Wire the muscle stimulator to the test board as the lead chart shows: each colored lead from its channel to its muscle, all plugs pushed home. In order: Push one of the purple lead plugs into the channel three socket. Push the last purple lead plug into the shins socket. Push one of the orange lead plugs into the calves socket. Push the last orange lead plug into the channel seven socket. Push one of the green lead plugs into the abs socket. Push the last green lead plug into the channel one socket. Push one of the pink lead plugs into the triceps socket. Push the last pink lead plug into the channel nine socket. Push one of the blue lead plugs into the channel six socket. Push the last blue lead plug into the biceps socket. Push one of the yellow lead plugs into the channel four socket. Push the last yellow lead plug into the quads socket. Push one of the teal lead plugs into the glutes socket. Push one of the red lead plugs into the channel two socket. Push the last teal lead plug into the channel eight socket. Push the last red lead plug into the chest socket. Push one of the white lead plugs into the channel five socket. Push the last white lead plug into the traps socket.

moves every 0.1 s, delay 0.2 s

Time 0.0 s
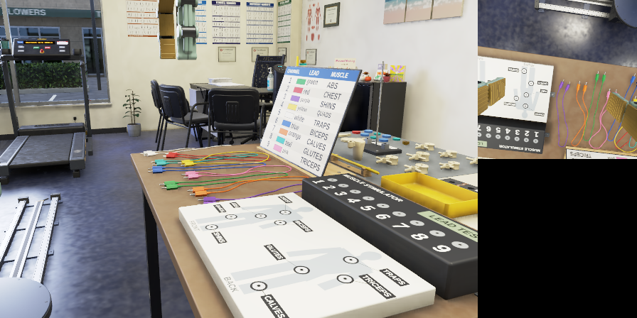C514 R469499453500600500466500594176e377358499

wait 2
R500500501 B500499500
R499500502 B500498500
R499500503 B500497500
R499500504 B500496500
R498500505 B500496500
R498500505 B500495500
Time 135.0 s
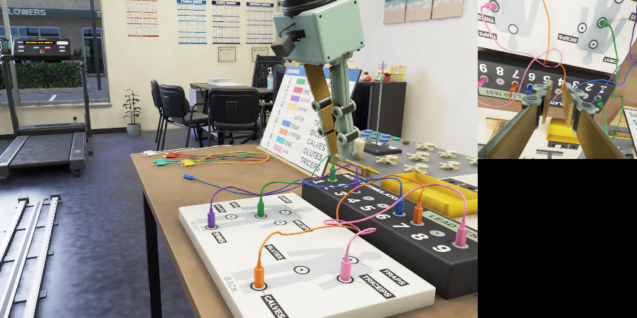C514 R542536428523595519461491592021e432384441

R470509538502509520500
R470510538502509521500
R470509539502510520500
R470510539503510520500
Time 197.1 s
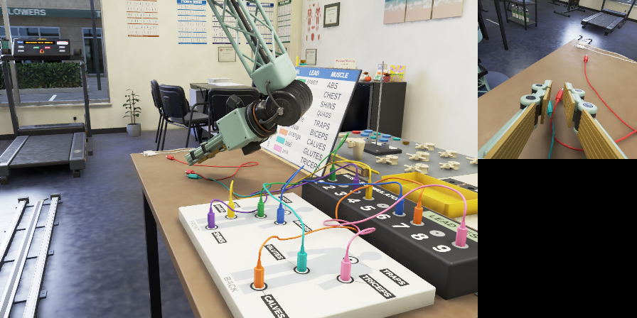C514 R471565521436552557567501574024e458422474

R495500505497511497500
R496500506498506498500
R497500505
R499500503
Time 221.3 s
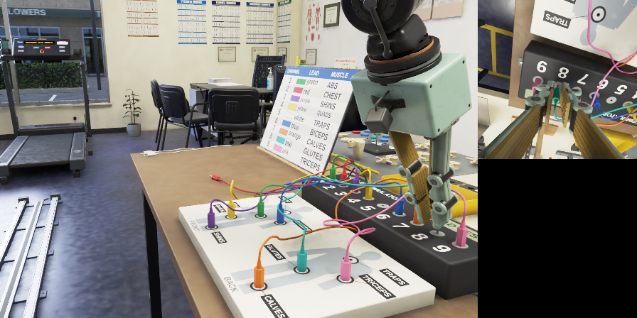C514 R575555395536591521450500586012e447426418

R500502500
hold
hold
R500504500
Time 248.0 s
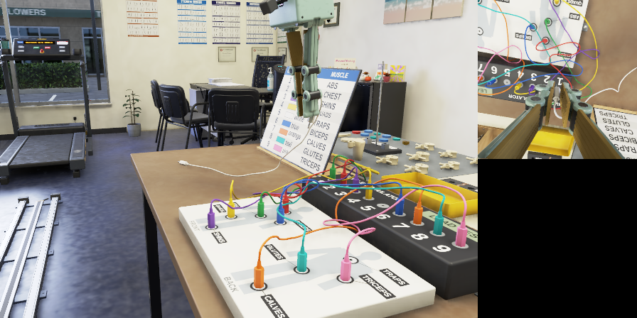C514 R539523455516599505462501593012e428374462

R535505459505502488500
R534508460505502489500
R532515463504501489500
R528520468503501490500
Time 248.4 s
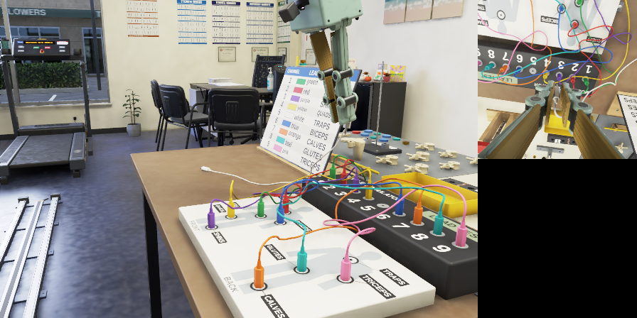C514 R553524439529595511464500593012e432381449

R520525478502501492500
R511526488
R505522496
R502516500
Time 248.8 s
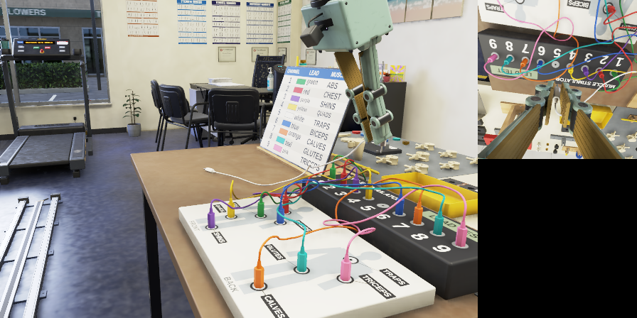C514 R562532427538591515465499594012e436390441

R501509501
hold
hold
hold
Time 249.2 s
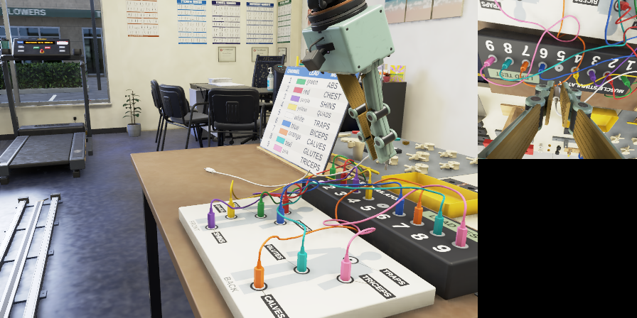C514 R563538427540591514465500594012e438392441

R496504497
R492509495
R491516494
R493521496
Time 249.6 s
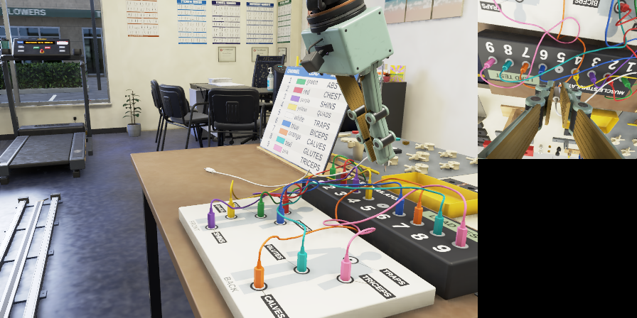C514 R562539425540591514465501594012e437392440

R496525498
R499525500
R503523503
R507517505
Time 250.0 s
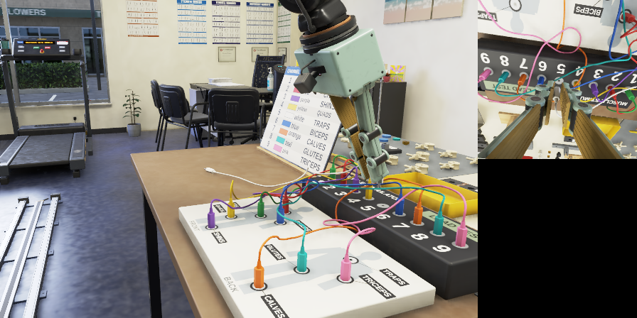C514 R560549424539591515465500594012e440397438

R509509506
R509504505
R505500503
hold
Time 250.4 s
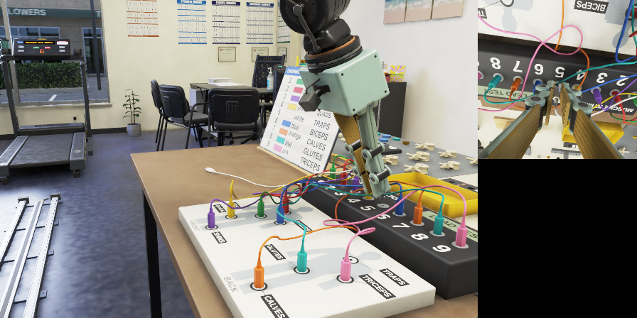C514 R563554426539591514465500594012e443401439

hold
hold
R501501500
R501503500
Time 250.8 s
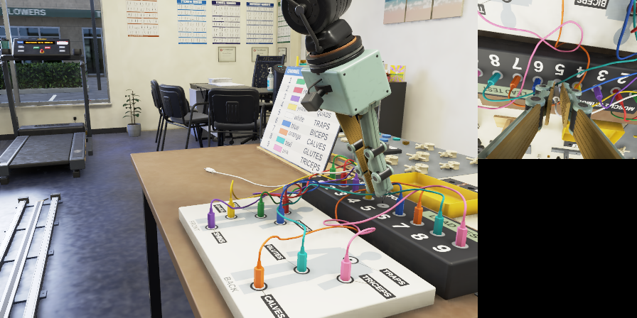C514 R563553427540591514465500594012e443401439

R500504501
R500504501
R500504500
R500505500
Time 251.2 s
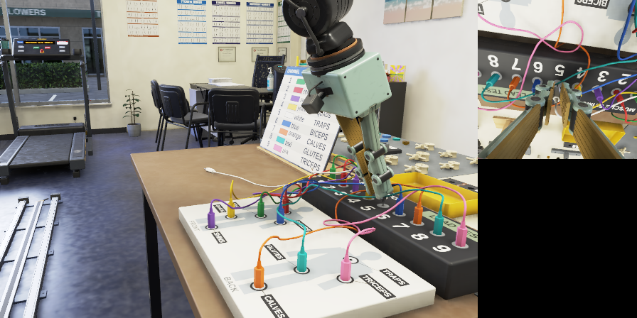C514 R564555427540591514465500594012e443402439

R500504500
R500502500
hold
hold
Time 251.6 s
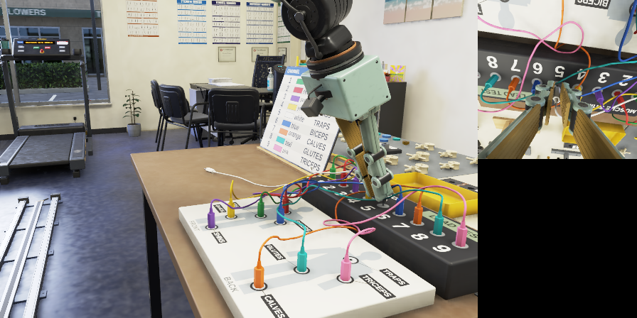C514 R564556427540591514465500594012e443403439

hold
R500504500
R500507500
R499510500
R499512500
R499511500
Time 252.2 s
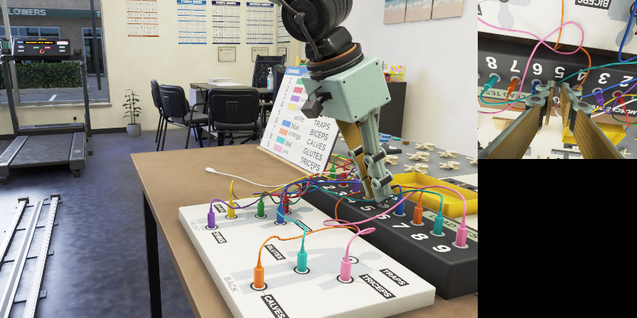C514 R564557427540591514465500594012e444403439

R499512500
hold
hold
hold
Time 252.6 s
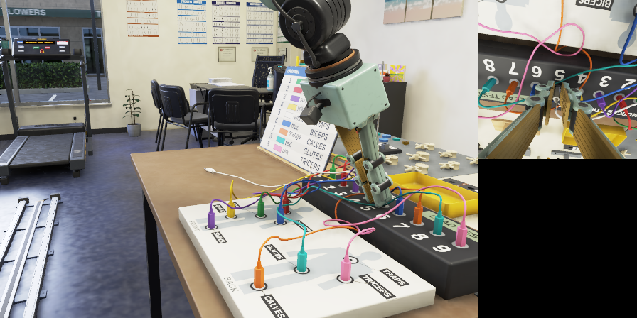C514 R564558427541590515465500594012e444404438

R500502500
R500498500
hold
R500498500
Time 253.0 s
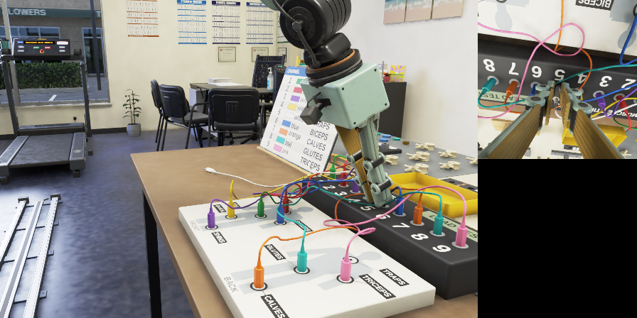C514 R564558427539591514465500594012e444404439

hold
hold
R500500500
hold
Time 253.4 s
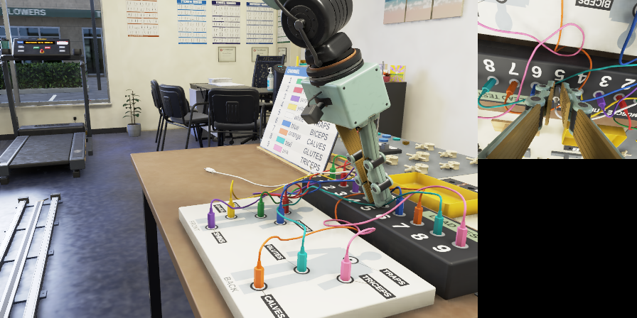C514 R564558427539591515465500594012e444405439

hold
hold
hold
hold
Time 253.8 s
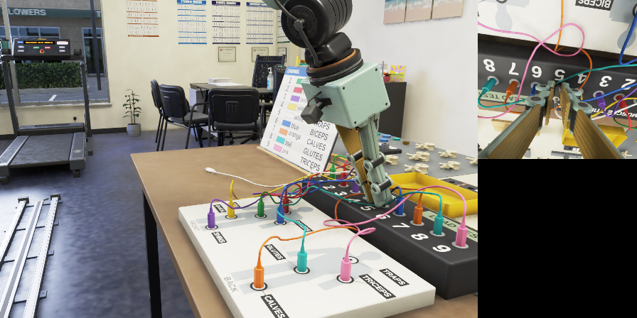C514 R564558427539591514465500594012e444405439

R500500500500500499500
hold
R500500500500500500510
R500499500500500500508
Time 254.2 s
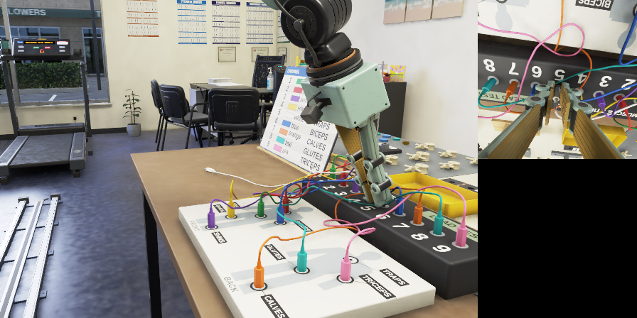C514 R564558427540591514465500594012e444404439

R500498500
hold
R499499501
R497493500
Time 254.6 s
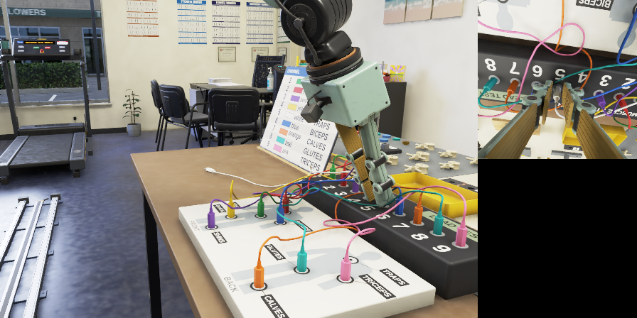C514 R564558426540591514465500594021e444404439

R493484498
R487470495
R482461495500500501500
R476457500
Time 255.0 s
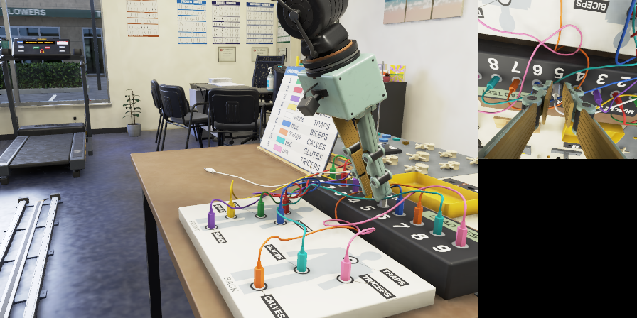C514 R561552426540590514466501594021e441398439

R473462508501500502500
R471474520501502505500
R470486530502504509500
R472497537503506514500
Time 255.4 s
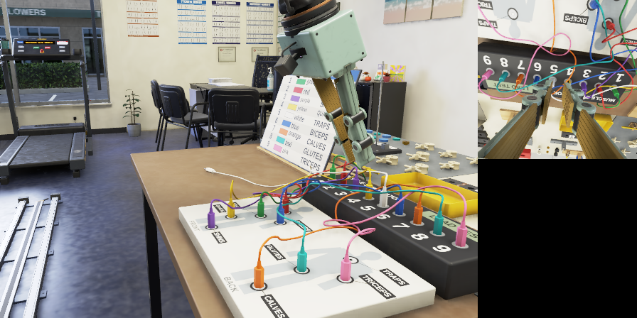C514 R550536428540591514467500594021e431382442

R473501538504508517500
R475504539504509519500
R477507539504509520500
R477508539504509520500
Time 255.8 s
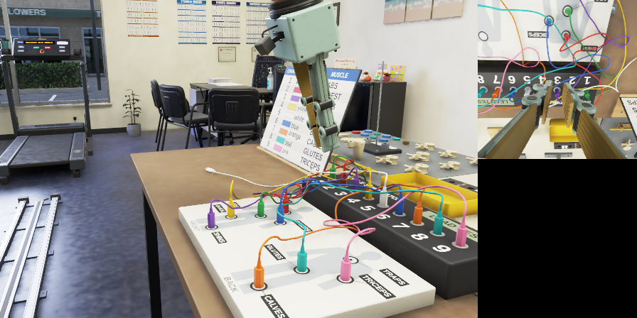C514 R539536444523596515479490597021e431379451

R477508539505509519500
R476509539505509519500
R477510538505509519500
R477510539505509519500
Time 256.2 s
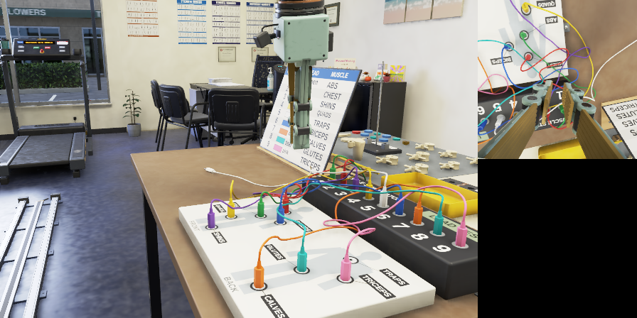C514 R529539460501598519496481598021e436384458

R476509539505509519500
R476510539505509518500
R476511539505509518500
R476510538506509519500
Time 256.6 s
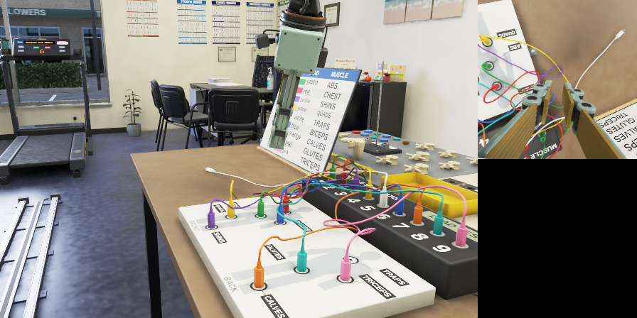C514 R519542475480595525514477596021e442392464

R476510538506510519500
R476511538506510519500
R475511538506510518500
R476512538506510518500
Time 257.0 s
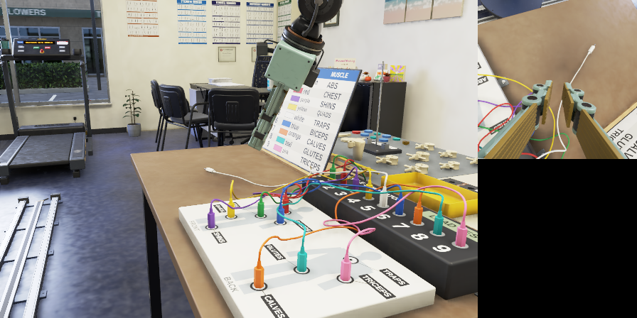C514 R509546491462586534533478592021e448402468

R475511538506510518503
R475511538506510519500
R474512538506510519500
R475514538506510518500
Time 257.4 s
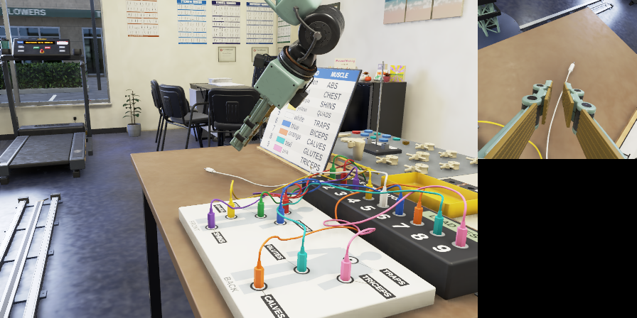C514 R499550506449573545550483585023e453412472

R474515538506510518500
R475516536506510518500
R478517533506510518500
R481519526505509515500
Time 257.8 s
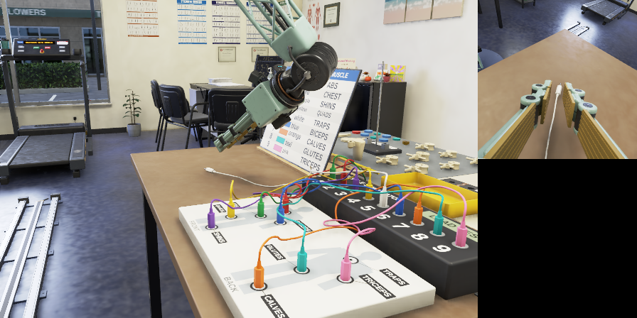C514 R489556522440556557564492576024e458423475

R486519520504507512500
R491516513503504507500
R495512507
R497505503
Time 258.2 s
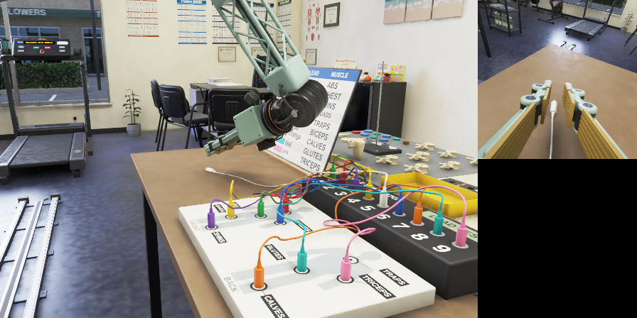C514 R483563531437543564571500570024e462435477

R499502501500501500500
hold
hold
R499507500500500500497
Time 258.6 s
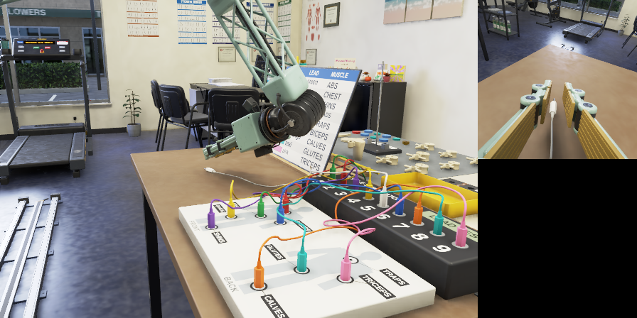C514 R482565531437542565572500570024e462436477

R499514499
R500521499
R500522499
R500519500
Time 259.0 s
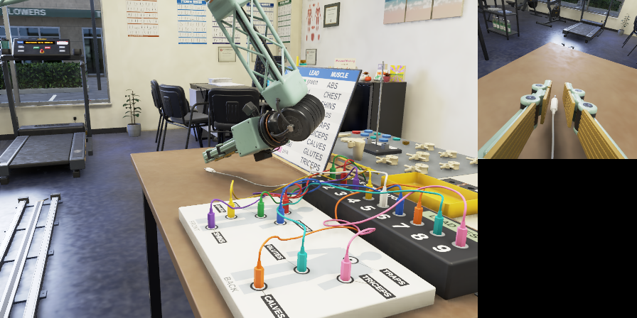C514 R482569531437542565572500570024e463441477

R500513500
R500506500
hold
hold
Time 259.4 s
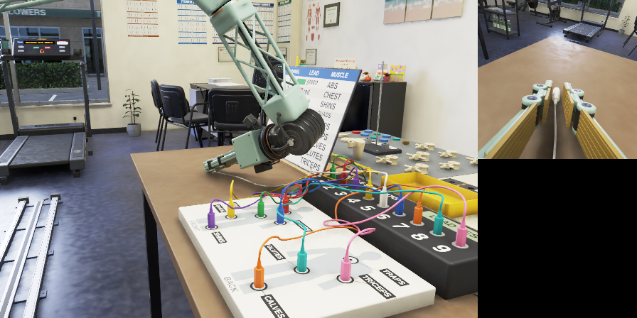C514 R482575531437542565572500570021e464446477

hold
hold
R500500500500500500490
R500500500500500500490
R500500500500500500479
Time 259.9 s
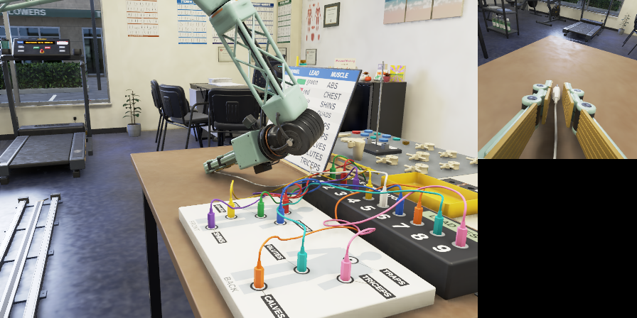C514 R482575531437542565572500570021e464445477

hold
hold
hold
hold
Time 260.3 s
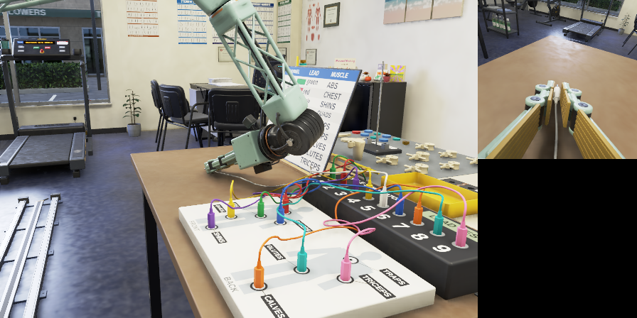C514 R482575531437542565572500570012e464445477

hold
R501493499
R502483497
R503469493499500499500
R505458490499499497500
R507450485498496494500
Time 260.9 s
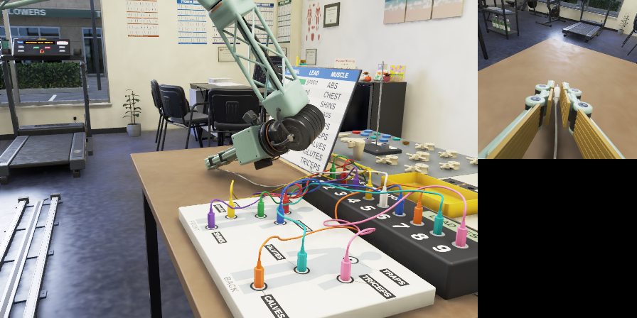C514 R482569530438542566572500569012e463440476

R509448481497494491500
R512450475496492488500
R515455469495492487500
R518464463495491486500
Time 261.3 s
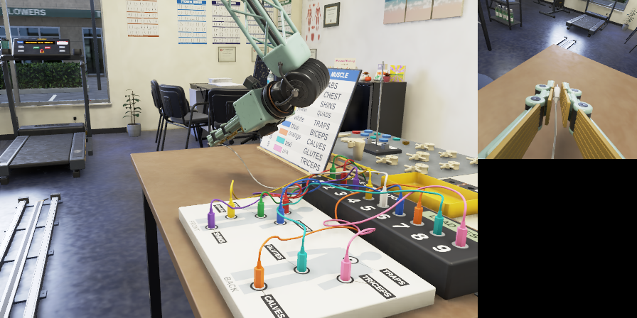C514 R486548522440553560568493573012e456418474

R520473459495491486500
R521482456495492486500
R521488453494492486500
R521493453494492486500
